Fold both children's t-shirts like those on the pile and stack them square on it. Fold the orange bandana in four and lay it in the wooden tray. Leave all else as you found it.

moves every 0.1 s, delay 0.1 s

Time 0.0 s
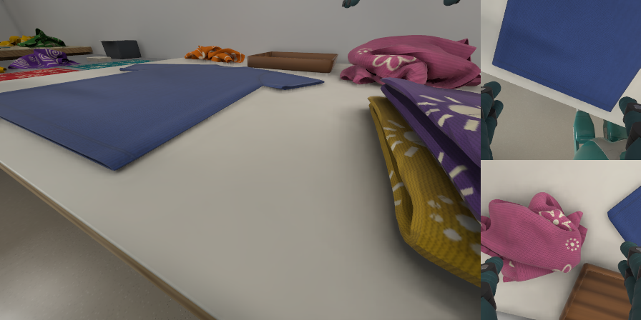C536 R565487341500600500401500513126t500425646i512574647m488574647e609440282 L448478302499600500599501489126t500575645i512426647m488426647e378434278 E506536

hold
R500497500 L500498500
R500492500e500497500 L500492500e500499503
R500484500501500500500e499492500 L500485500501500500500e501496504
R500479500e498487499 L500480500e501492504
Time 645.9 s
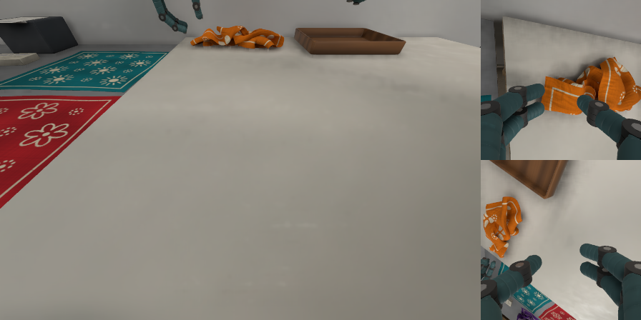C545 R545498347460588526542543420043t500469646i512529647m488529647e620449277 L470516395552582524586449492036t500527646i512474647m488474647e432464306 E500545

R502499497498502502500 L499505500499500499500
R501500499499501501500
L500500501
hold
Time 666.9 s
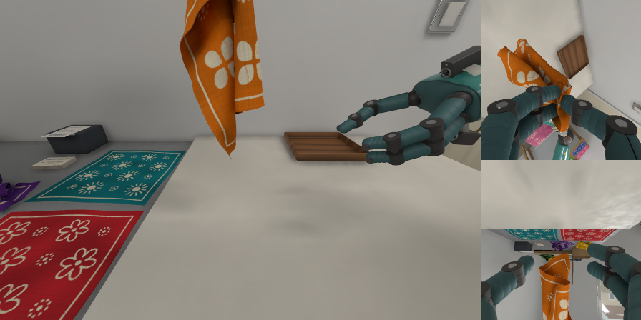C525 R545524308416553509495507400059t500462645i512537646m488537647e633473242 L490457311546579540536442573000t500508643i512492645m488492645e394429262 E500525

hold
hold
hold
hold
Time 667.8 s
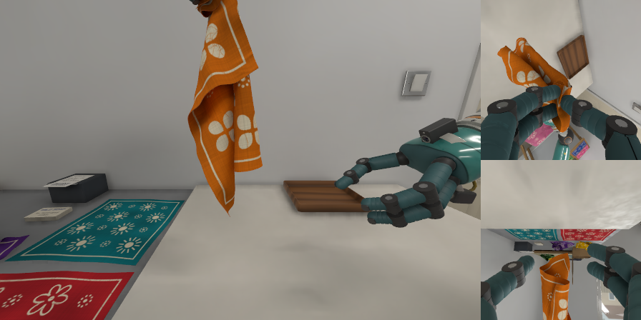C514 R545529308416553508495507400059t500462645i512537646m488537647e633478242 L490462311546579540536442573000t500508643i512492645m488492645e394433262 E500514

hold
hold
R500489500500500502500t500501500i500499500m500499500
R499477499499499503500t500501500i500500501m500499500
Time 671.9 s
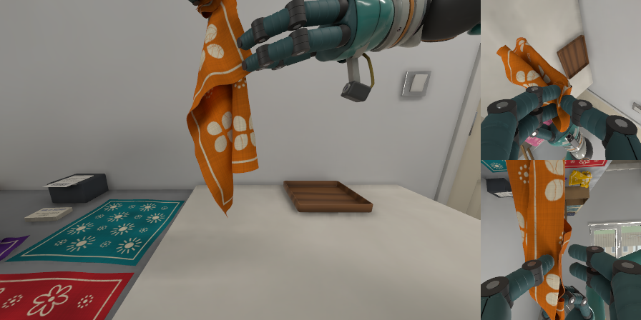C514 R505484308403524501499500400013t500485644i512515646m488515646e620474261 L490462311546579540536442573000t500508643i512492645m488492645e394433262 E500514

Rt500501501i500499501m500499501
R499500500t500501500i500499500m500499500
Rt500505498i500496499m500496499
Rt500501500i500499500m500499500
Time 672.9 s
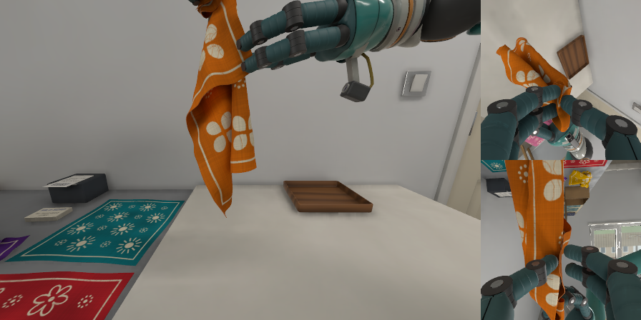C514 R505484308403524501499500400006t500489644i512511646m488512646e620474261 L490462311546579540536442573000t500508643i512492645m488492645e394433262 E500514

Rt500500501i500499500m500499500
Rt500503499i500497499m500497499
Rt500506497i500494498m500494498
Rt500509495i500492497m500493497
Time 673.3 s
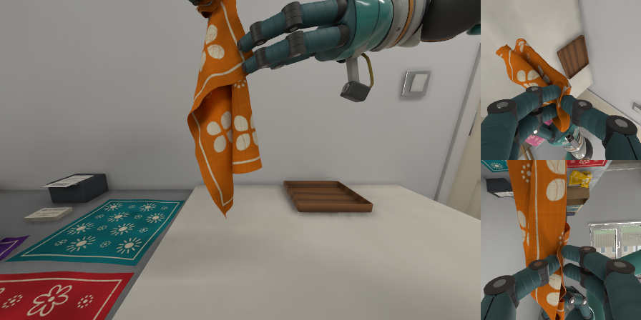C514 R505484308403524501499500400001t500491644i512509645m488509645e620474261 L490462311546579540536442573000t500508643i512492645m488492645e394433262 E500514

Rt500508497m500494498
Rt500507497
Rm500495498
Rt500507497i500494498m500494498
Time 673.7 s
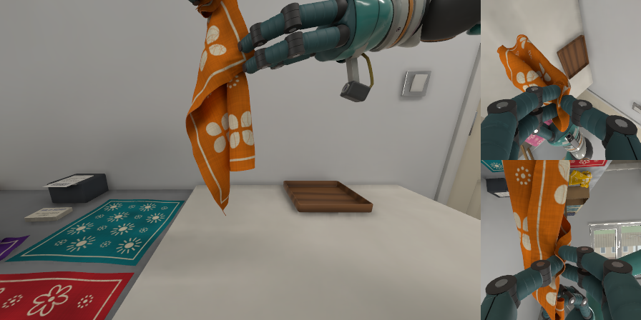C514 R505484308403524501499500400000t500494642i512506644m488506644e620474261 L490462311546579540536442573000t500508643i512492645m488492645e394433262 E500514

hold
hold
Rt500508497i500493498m500494498
Ri500493497
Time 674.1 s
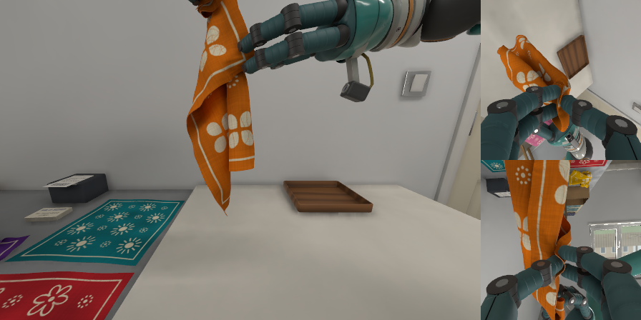C514 R505484308403524501499500400000t500494643i512505645m488506645e620474261 L490462311546579540536442573000t500508643i512492645m488492645e394433262 E500514

Rt500508496
Rt500509496i500493497m500493497 Lt500493497i500506498m500505498
Lt500499500i500501500m500501500
L500499500t500506502i500496501m500495501
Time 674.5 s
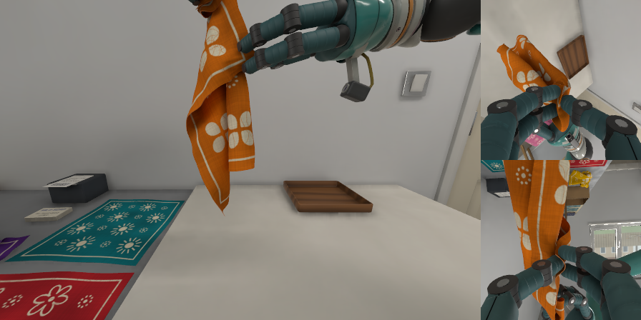C514 R505484308403524501499500400000t500495643i512505645m488506645e620474261 L490462311546579540536442573000t500508643i512491646m488492645e394433262 E500514

Ri500492497 Lt500508502i500494501m500494501
Rm500492497 Lt500508502m500494501
Lt500504501m500497501
Lt500501500i500499500m500499500
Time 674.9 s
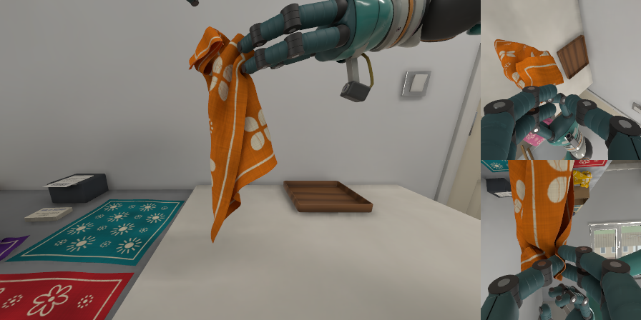C514 R505484308403524501499500400000t500495643i512505645m488506645e620474261 L490462311546579540536442573011t500515645i512487647m488487646e394433262 E500514

Lt500501500i500498500m500498500
L499500500t500503500i500497500m500497500
hold
L499500500t500502500
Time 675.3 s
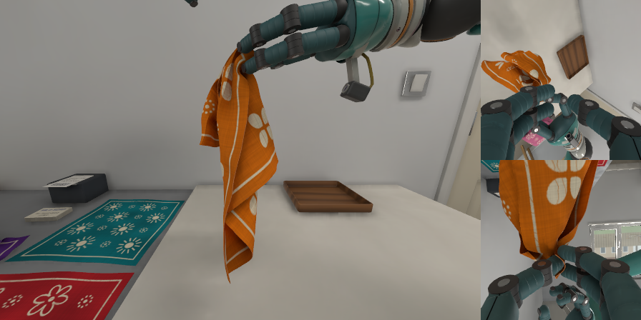C514 R505484308403524501499500400000t500495643i512505645m488506645e620474261 L489461311546579540536442573015t500517646i512485647m488484647e394433262 E500514

Lm500499500
Lt500503500i500496500m500497500
L499500500t500501500i500499500m500499500
L497499500t500505500i500495500m500495500
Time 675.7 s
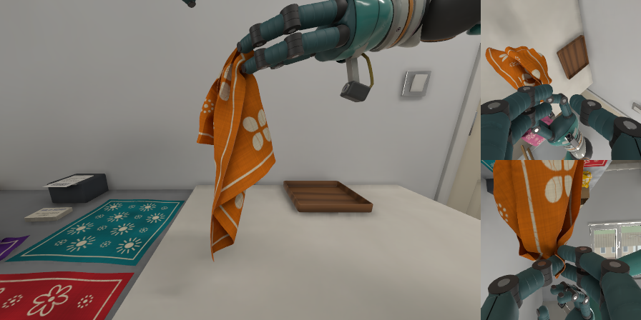C514 R505484308403524501499500400000t500495643i512505645m488506645e620474261 L489461311546579540536442573021t500520646i512482647m488482647e394433262 E500514

L495498500t500501500i500499500m500499500
L491497500t500505500i500495500m500495500
L487496500t500501500i500499500m500499500
L484494499t500505500i500495500m500495500
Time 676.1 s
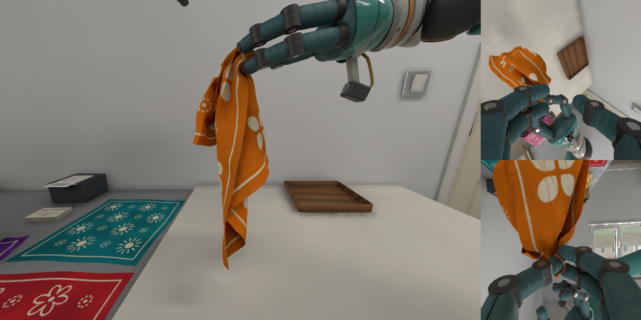C514 R505484308403524501499500400000t500495643i512505645m488506645e620474261 L487461311546579540536442573026t500522646i512479647m488479647e392434261 E500514

L482493500
L486495500
hold
hold
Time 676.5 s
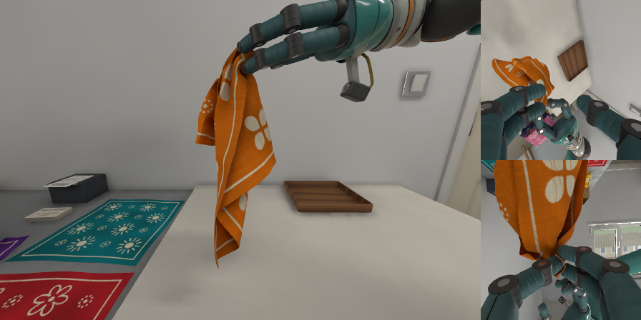C514 R505484308403524501499500400000t500495643i512505645m488506645e620474261 L480458311546579540536442573035t500527646i512475647m488475647e388435257 E500514

hold
hold
R502497500501501498500 L496501500498499498500
R504495500502501496500 L491501500496498496500t500501500i500499500m500499500
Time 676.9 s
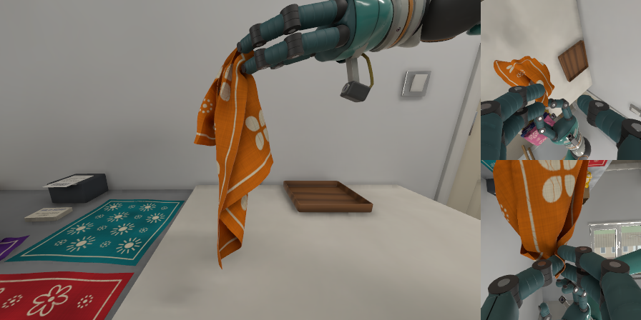C514 R505484308403524501499500400000t500495643i512505645m488506645e620474261 L480458310546579540536442573036t500527646i512474647m488474647e388435257 E500514

R504494500502501496500 L489502500496498495500
R504493499501501496500 L489503501496498495500
R505493500501502495500 L490504500495498495500
R505492500502502494500 L489504500495498495500t500501500i500499500m500499500
